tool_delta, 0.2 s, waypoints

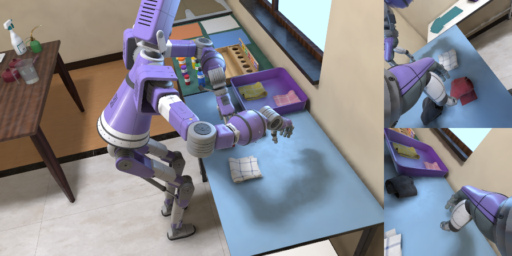R 245 981 1000, 2 100 2, 69 -3 72, 37, tips 15 21 124, 21 73 125, 4 73 125, -13 73 122. L 22 997 1149, -3 100 8, -35 -8 93, 56, tips 15 -11 125, 21 -82 125, 4 -82 126, -13 -83 121. Base. Camera 1876, -9 66 75, 99 13 0

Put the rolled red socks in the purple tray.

R500500500t500500500i500500500m500500500r500500500 L501497501499499500501t500500500i500500500m500500500r500501500
